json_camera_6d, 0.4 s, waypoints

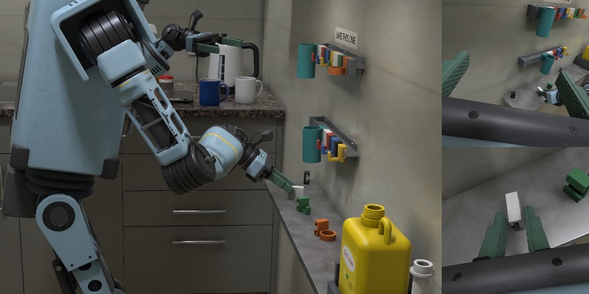R 183 107 1721, 80 60 3, -14 24 -96, 23. L 20 -310 1976, 81 23 -55, -59 28 -76, 110. Base. Camera 572, 2 -97 -25
{"right": {"position": [0.183, 0.107, 1.721], "rotation": [0.584, -0.763, -0.279, -0.142, 0.242, -0.960], "gripper": 0.023}, "left": {"position": [0.020, -0.310, 1.976], "rotation": [0.022, -0.933, -0.360, -0.591, 0.278, -0.757], "gripper": 0.110}, "base": [0.000, 0.000, 0.000]}

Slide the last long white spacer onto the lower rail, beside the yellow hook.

{"right": {"position": [0.188, 0.110, 1.721], "rotation": [0.587, -0.761, -0.277, -0.132, 0.248, -0.960], "gripper": 0.023}, "left": {"position": [0.019, -0.310, 1.975], "rotation": [0.026, -0.933, -0.358, -0.591, 0.274, -0.759], "gripper": 0.110}, "base": [0.000, 0.000, 0.000]}
